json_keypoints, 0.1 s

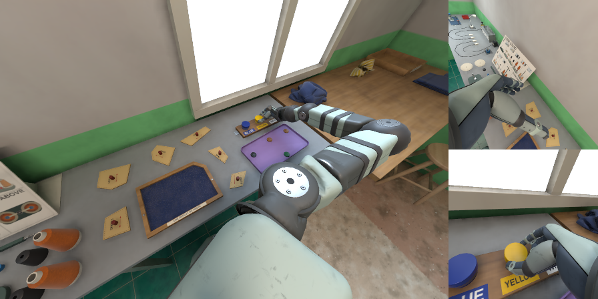R 338 -640 45, 55 27 -79, 44 -90 -1, 25, tips 14 13 105, 12 63 105, 6 38 53, -9 36 46. L 467 123 506, 48 -68 -56, -56 -73 40, 81, tips 13 10 103, 18 -89 104, 3 -89 105, -11 -90 102. Base. Head -50 54. Camera 98 -58 587, 38 -45 -81, -77 -64 0
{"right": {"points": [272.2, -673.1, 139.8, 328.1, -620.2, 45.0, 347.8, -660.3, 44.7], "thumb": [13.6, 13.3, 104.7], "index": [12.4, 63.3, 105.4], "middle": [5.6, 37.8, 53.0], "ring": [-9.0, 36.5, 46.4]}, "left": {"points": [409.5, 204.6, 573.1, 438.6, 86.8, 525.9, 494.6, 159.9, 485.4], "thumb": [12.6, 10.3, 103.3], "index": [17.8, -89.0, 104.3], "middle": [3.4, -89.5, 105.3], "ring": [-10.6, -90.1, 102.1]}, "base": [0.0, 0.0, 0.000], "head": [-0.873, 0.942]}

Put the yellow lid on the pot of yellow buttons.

{"right": {"points": [272.3, -673.2, 139.9, 331.3, -626.6, 45.1, 344.9, -654.2, 44.9], "thumb": [13.6, 14.8, 104.7], "index": [12.4, 61.8, 105.4], "middle": [5.6, 37.8, 52.9]}, "left": {"points": [409.6, 204.7, 572.9, 438.6, 86.9, 525.9, 494.8, 159.9, 485.3]}, "base": [-0.2, 0.1, 0.000]}
